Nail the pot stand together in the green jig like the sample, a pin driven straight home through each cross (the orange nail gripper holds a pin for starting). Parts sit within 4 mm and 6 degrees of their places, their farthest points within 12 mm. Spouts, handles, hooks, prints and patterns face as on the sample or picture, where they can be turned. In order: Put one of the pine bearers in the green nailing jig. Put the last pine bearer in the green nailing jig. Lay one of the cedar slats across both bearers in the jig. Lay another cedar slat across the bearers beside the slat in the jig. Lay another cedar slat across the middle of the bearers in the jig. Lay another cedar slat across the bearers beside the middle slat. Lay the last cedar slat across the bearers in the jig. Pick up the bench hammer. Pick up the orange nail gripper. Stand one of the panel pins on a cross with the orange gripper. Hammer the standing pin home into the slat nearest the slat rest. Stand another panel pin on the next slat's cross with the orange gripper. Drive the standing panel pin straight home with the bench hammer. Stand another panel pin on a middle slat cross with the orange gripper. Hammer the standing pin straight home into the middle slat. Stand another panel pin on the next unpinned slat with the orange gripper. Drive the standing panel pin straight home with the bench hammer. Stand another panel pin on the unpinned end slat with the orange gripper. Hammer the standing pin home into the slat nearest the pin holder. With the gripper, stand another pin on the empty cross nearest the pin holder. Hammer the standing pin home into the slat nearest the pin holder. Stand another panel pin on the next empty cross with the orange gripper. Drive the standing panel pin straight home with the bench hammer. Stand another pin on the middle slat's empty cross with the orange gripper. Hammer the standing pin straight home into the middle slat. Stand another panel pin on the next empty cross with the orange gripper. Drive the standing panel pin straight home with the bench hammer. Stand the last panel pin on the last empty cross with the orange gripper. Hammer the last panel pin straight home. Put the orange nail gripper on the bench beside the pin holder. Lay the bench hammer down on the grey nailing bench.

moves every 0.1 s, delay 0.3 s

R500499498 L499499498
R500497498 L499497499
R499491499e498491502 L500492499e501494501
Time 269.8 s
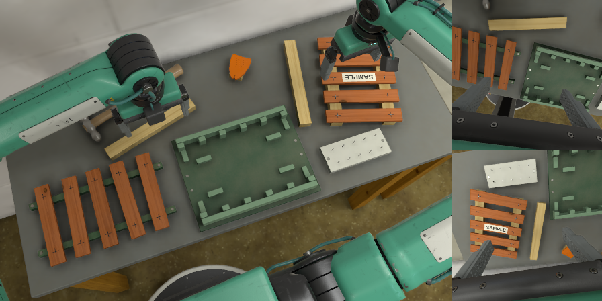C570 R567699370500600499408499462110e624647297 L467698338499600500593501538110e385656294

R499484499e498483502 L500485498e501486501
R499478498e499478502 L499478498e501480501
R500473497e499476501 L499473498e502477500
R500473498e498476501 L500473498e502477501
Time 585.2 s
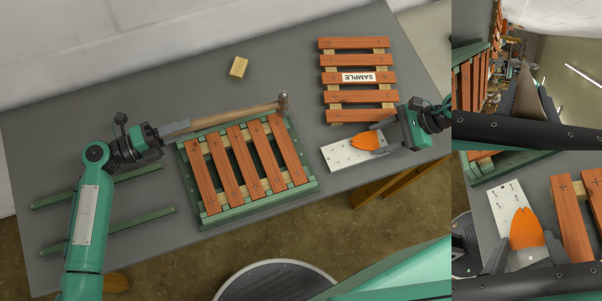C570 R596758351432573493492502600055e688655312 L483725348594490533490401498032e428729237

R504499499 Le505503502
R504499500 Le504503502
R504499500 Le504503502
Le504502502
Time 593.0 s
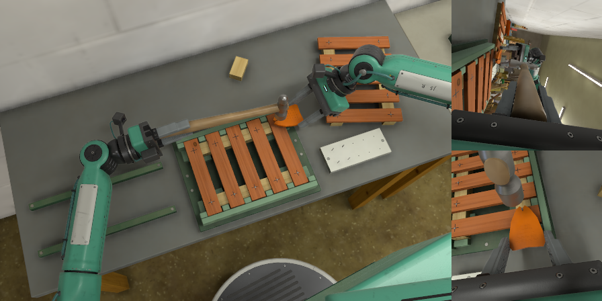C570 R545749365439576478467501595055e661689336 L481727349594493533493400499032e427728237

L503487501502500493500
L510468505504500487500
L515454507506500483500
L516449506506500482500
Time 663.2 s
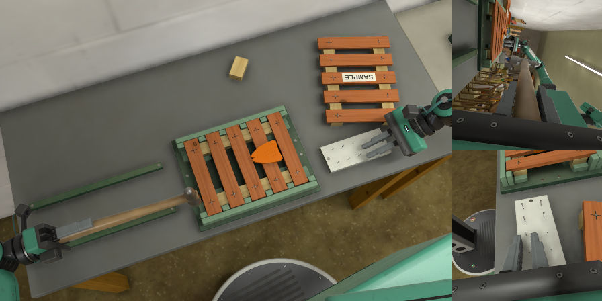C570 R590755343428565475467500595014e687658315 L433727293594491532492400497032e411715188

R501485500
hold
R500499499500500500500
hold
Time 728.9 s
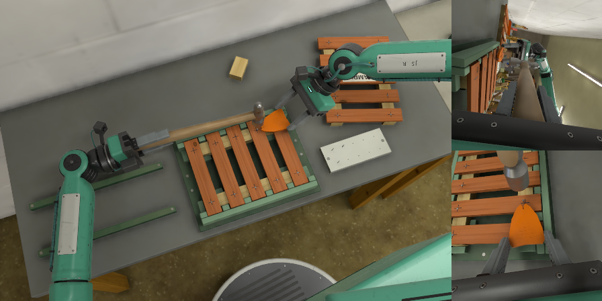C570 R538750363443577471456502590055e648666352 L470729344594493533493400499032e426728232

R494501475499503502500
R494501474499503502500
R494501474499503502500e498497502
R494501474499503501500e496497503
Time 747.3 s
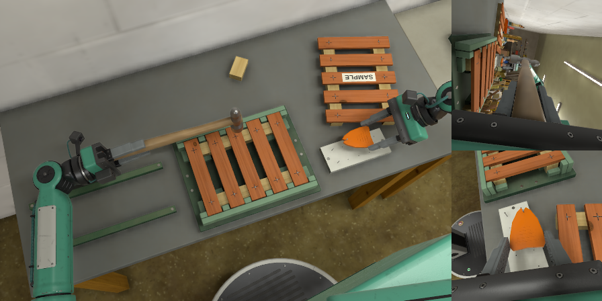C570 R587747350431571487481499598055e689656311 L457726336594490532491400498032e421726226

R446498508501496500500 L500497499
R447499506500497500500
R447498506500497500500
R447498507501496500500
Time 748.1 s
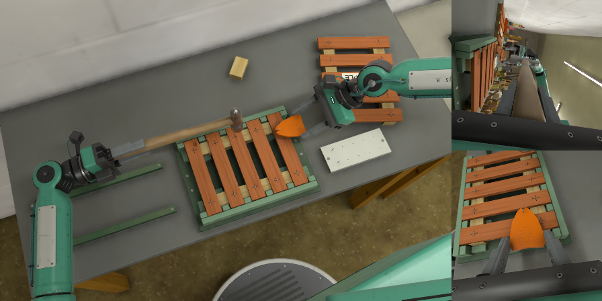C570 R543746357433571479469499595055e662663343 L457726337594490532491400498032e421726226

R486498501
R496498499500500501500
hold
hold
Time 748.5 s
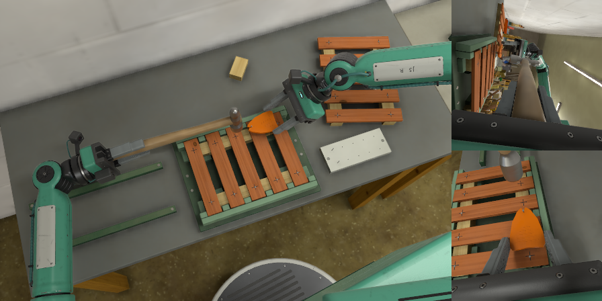C570 R528746359434572477466499594055e647664353 L457726337594490532490400498032e421726226

hold
hold
R501499499
R502500499
hold
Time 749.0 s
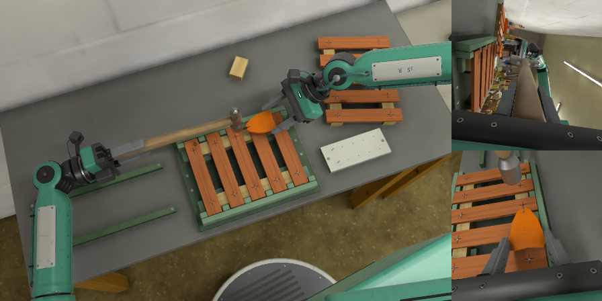C570 R528746359433571477466499594055e646665353 L457726336594490532490400498032e421726226

hold
hold
R492499495501500498500 L501500499
R483500491501500497500 L501502499500500498500
R478500490502500497500
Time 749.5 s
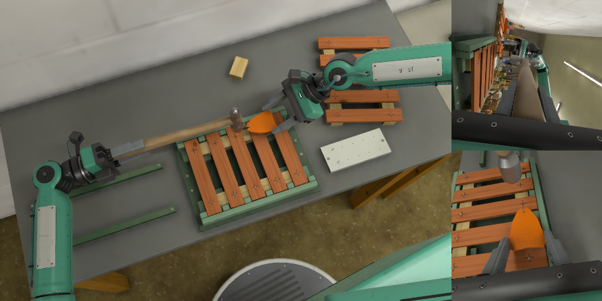C570 R528746360433571477466499594055e646665353 L457726336594490532491400498032e421726226

R481501491502500497500 L500499498
R488503494501500498500 L501497498
R496505496
R500503498
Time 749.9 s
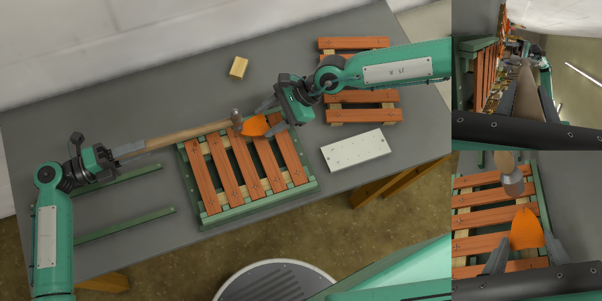C570 R522747357436573478466499594055e640663357 L457727337594492532492400499032e421726226

hold
hold
hold
L507478501503500491500
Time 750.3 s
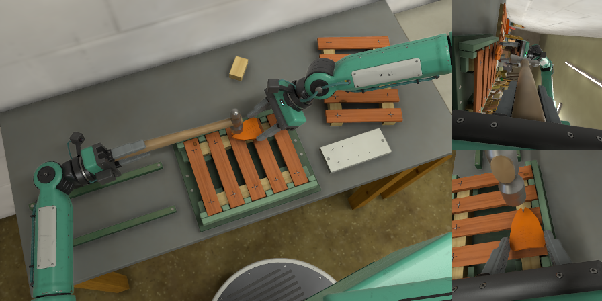C570 R519748356437575478466499594055e635662358 L457727336594491532491400499032e421726226

L514458504505500485500
L517450505507500483500
L513467503505500488500
L495545497496500512500
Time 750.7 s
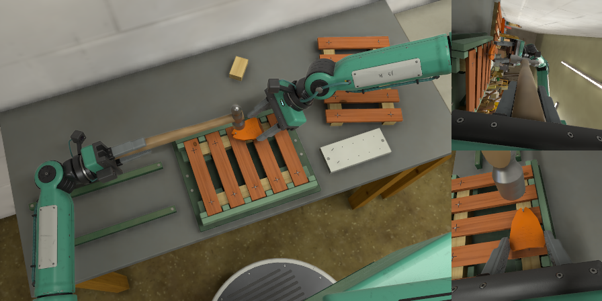C570 R519748356437575478466499594055e635662358 L459722337593485532485401496032e421727226

L479607492489500531500e482484497
L492529496496500508500e492492499
R499499499 L513416504509500474500e513509506
L508472500503501494500e503502503
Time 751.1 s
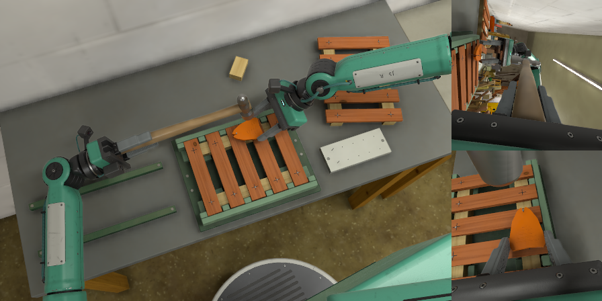C570 R520748356437575478466499594055e635662358 L461727338594489533489401497032e425729228

R500499499501500500500 L485573491493501521500e492493500
L486545494495500512500e494495498
L503446501506500483500e506505503
R500499499 L505452500505500487500e503502501
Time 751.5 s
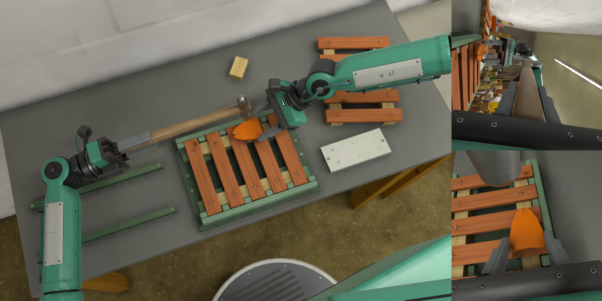C570 R520748356437575479466499594055e635662358 L461727338594489532489401498032e423728228

L493500494501500499500e500500501
L490520495498500504500e498498500
L495506497e502501502
L500498499e505503503
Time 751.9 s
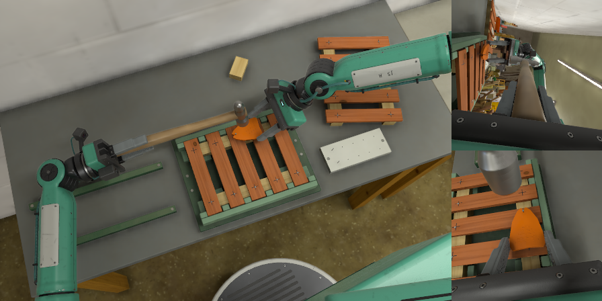C570 R519748356438575479466499594055e635662359 L459723337594486532487401497032e422727227

Le505503503
Le504503503
Le504503503
L502494499501500496500e504503503
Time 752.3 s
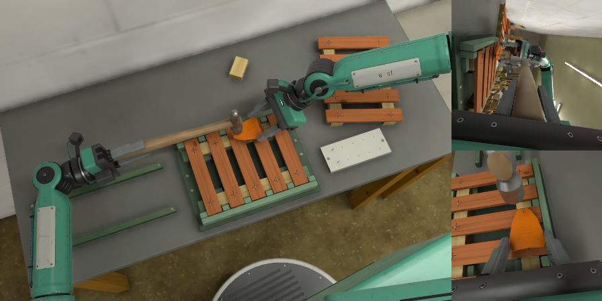C570 R519748356438575478466499594055e635662359 L457727336594491533491400498032e420726226

L508479503503500491500e509506506
L515462506505500486500e514510509
L518452506506500483500e516511511
L513466503505500487500e512508508
L494545497496501512500e496496502
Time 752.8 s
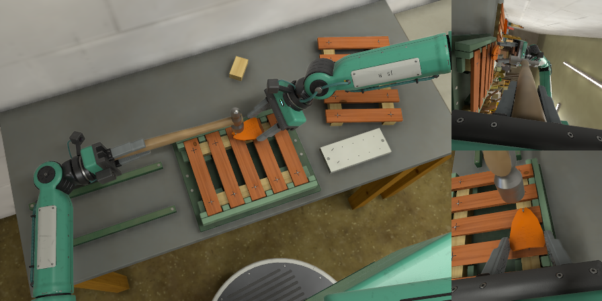C570 R519748356438575478466499594055e635662359 L458724337594488533488401497032e421726226

L479608492489500531500e486488499
R499500499 L492529496497500508500e496497500
L514417504510500474500e515511506
L508473501503501494500e503502503
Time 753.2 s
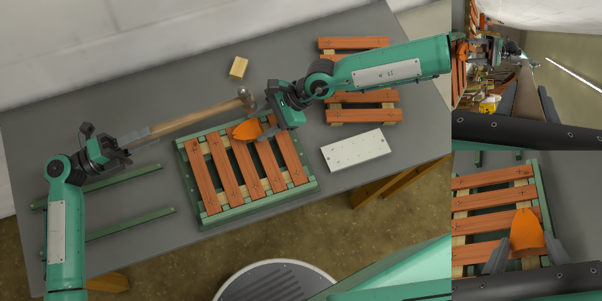C570 R519748356438575478466499594055e634662359 L462719339593480532481402494032e424728228

R500500499 L485575492492501521500e492492500
L493526496496500506500e498498499
R498500498 L512417504510500474500e514510505
L507473500503500494500e503502502
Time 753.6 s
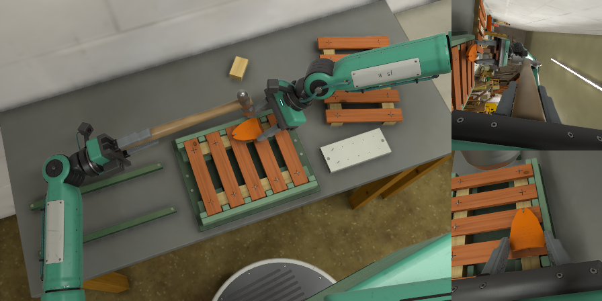C570 R519748356438575479466499594055e634662359 L462720339593482532483402494032e424728228

R500500498 L485575492492500521500e493493500
L494525496497500506500e497498500
L513416504510500474500e513510507
R499500498 L507473500503501493500e503502503
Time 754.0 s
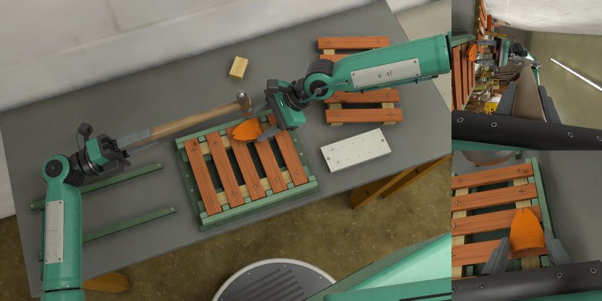C570 R519749356438575479466499594055e634662359 L462721339593482532483402495032e424728228

R499500498 L485575492493501520500e493493501
L493525496497500506500e498498500
R498500499 L513414504510500474500e514510506
R499500498 L507474500503500494500e503502502
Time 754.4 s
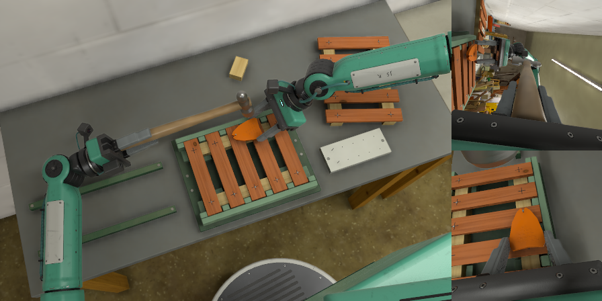C570 R519749356438575479466499594055e634662359 L462721339593483532483402495032e423728228

R499501498 L485575492493500520500e494494501
L493523497497500505500e499499500
L512414504510500473500e515511506
R498500498 L507471500503500493500e503503502
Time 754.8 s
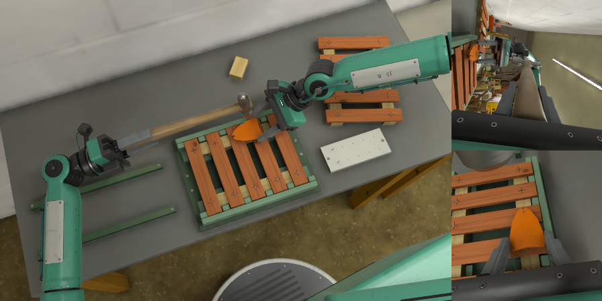C570 R519750356438575479466499594055e634662359 L462722339593484532484401495032e423728228

R498500498 L485574491493501520500e493493500
L487545493495500511500e495496499
L502447500506500483500e507505503
R498500498 L504451500505500487500e503503501
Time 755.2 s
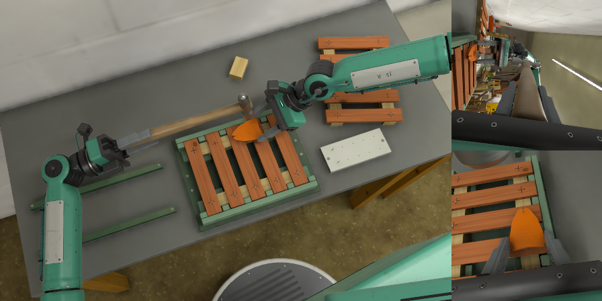C570 R520750356438575479466499594055e634662359 L462721339593483532484401495032e423728228

R498500498 L493500495501501498500e501500502
L490520495498500504500e499498501
Le502501502
hold
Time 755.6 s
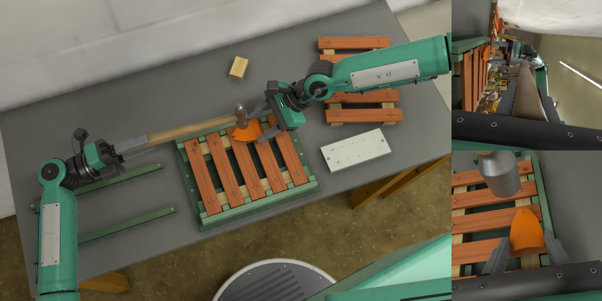C570 R520750356438576479466499594055e634662359 L460723338594486533487401496032e422727227

hold
hold
hold
R498500495500508500500
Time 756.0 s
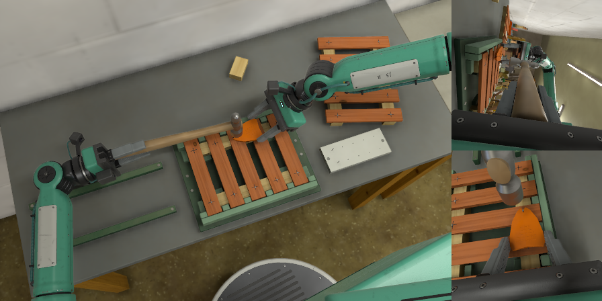C570 R520750356438576479466499594055e634663359 L457729337594493533493400499032e421726227

R499500493500516500500
R499499492500517500500e491481504
R499499491499514500500e500500500
R499499490499514501500e514524494 Le504502504
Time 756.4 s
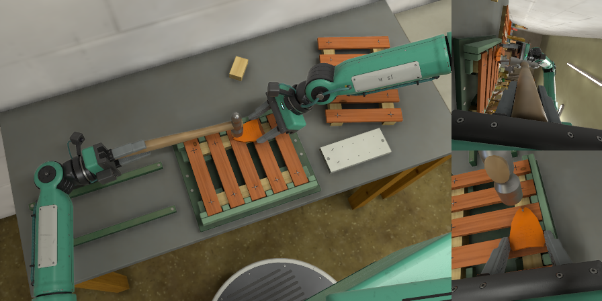C570 R520751355437576484474499596055e634661359 L457729337594493533493400499032e421726227

R499499490499516501500e520539489
R500499491499516501500 L501497499
R502499492500514501500
R503498495500510500500
